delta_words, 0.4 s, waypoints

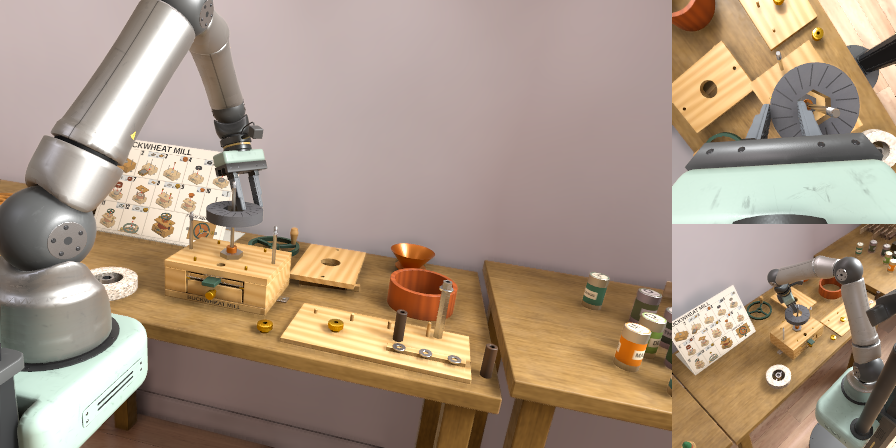R -166 298 1049, 31 92 -26, -67 1 -74, 38. Base. Camera 499, 3 30 95, 99 -10 0

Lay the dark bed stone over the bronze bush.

R left 1 down 61 near 1 tipaway 0 close 38 B500500500
